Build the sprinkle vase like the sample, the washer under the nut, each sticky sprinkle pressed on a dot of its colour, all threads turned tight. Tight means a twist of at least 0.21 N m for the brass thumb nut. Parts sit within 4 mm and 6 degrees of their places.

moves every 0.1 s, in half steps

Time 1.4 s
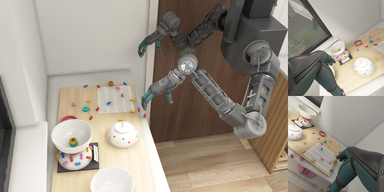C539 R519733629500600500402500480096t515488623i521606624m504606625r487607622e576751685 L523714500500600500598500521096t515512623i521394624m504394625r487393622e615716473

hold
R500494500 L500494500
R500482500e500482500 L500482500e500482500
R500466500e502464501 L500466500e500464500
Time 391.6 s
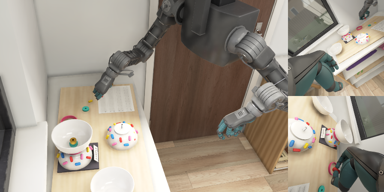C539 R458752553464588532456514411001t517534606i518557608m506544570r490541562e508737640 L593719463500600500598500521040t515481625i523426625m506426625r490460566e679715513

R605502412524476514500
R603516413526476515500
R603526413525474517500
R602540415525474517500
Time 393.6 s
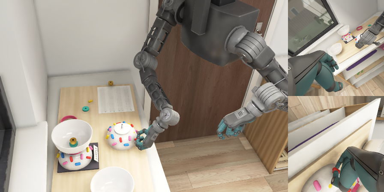C539 R500786514420545539492556417001t517534606i518557608m506544570r490541562e511724595 L593719463500600500598500521040t515481625i523426625m506426625r490460566e679715513

R485508507
R491506506
R495504504
Rm500500499
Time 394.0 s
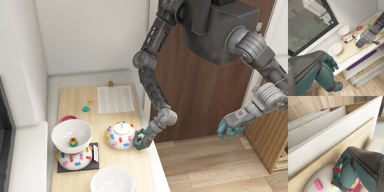C539 R498787515420546539492556417001t517534606i518557608m506544570r490541562e510725597 L593719463500600500598500521040t515481625i523426625m506426625r490460566e679715513

Rr500500499
hold
Rm500500499
hold
R499502502
R496506502
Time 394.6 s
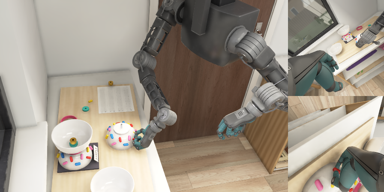C539 R498787515420546539492556417001t517534606i518556608m506544568r490541561e510725597 L593719463500600500598500521040t515481625i523426625m506426625r490460566e679715513

R493508503
R495508504500502500500
hold
hold
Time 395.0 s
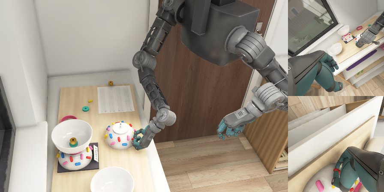C539 R497788515420546539491556417001t516534606i519556608m506543568r490541561e510725597 L593719463500600500598500521040t515481625i523426625m506426625r490460566e679715513

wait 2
Rt502502499m500500501
hold
R503502499t500501500i500499500m500501500
R504500498t500499500i500501500m500500499
R507500497t500497500i500503500
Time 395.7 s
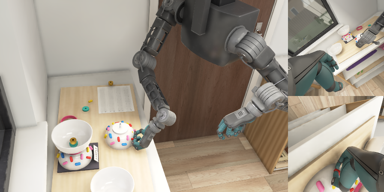C539 R497788515420546539491556418002t516533607i519556608m506544568r490541561e510725597 L593719463500600500598500521040t515481625i523426625m506426625r490460566e679715513

R508498496t500495500i500506500
R512494494t500493500i499509500m500500502r500499502
R517490490t500496500m500500505r500499504
R522480486m500500505
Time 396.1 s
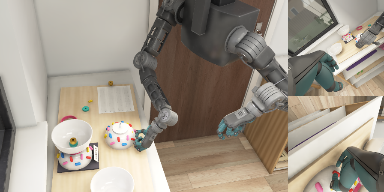C539 R499787514420546539491556417011t517527607i518564608m506543569r490541562e511725596 L593719463500600500598500521040t515481625i523426625m506426625r490460566e679715513

R525472485t501501500m500500504r500500503
R515480489
R505492496
hold
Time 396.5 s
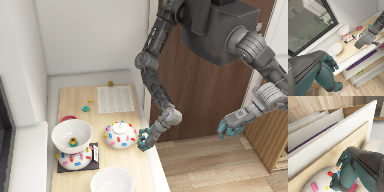C539 R503783511420546539491556417012t517527607i518566608m506543574r490540566e513724593 L593719463500600500598500521040t515481625i523426625m506426625r490460566e679715513

hold
hold
R501500498e514514507
Re531528514
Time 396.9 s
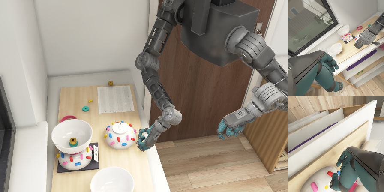C539 R503783511420546539491556417012t517527607i518566608m506543574r490540566e514725594 L593719463500600500598500521040t515481625i523426625m506426625r490460566e679715513

R500500500e541532518
R497500501e544530518
Re546526517
R499500502e547524513
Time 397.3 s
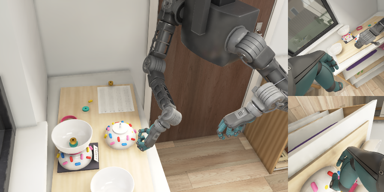C539 R503783511420546539492556418012t517527607i518566608m506543574r490540566e523731598 L593719463500600500598500521040t515481625i523426625m506426625r490460566e679715513

Re533516508
L500500500
hold
R498500499
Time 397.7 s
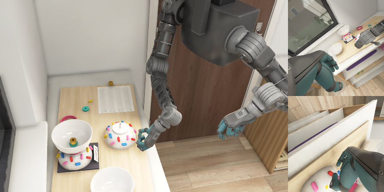C539 R503783512420546539492556418012t517527607i518566608m506543574r490540566e527733599 L593719463500600500598500521040t515481625i523426625m506426625r490460566e679715513

hold
R500498500t500501500
R510486500503500495500e492494494
R517470500506500487500e481488489
R504458512512502472500e459486496
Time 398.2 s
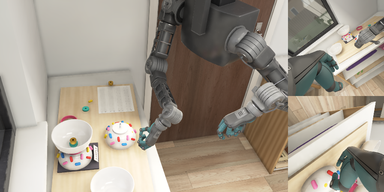C539 R505780512422548540494558419011t517528607i518566608m506543574r490540566e525732598 L593719463500600500598500521040t515481625i523426625m506426625r490460566e679715513

R478450531517502458500e436482509
R452446552518500449500e422482529
R436448568516500448500e430490542
R423458580514498449500e425488555
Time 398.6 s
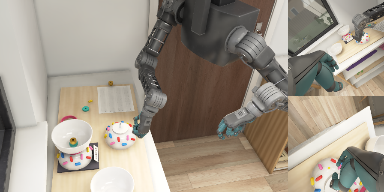C539 R497770522442566547515566426011t517528607i518566608m506543574r490540566e511729604 L593719463499600500598501521040t515481625i523426625m506426625r490460566e679715513

R413466588511498449500e405472568
R404472594507498454500e398458581
R401478594502498458500e422466585
R403490596496496461500
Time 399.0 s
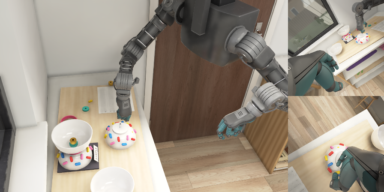C539 R479764541467580550539560430011t517528607i518566608m506543574r490540566e492723620 L593719463499600500598501521040t515481625i523426625m506426625r490460566e679715513

R405500595493496464500
R404508594489498470500
R404514594484498474500
R407522593480496476500
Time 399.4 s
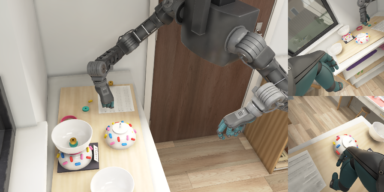C539 R461765559484589543552545427011t517528607i518566608m506543574r490540566e486720638 L593719463499600500598500521040t515481625i523426625m506426625r490460566e679715513

R409530593475496480500
R412540590470498484500
R413550588467500487500
R420564581462500491500
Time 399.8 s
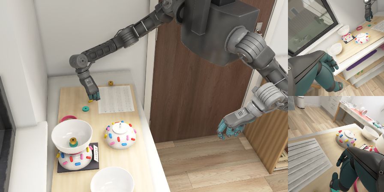C539 R442773578497597524558521422011t517528607i518566608m506543574r490540566e486718650 L593719463499600500598500521040t515481625i523426625m506426625r490460566e679715513

R432572570458500493500
R457564548471500497500
R481544521486500500500
R493522503496500502500
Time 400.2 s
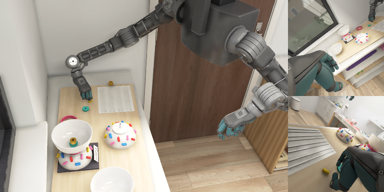C539 R430787591502600499558498419011t517528607i518566608m506543574r490540566e487719651 L593719463500600500598500521040t515481625i523426625m506426625r490460566e679715513

R497508501
hold
hold
R515512506
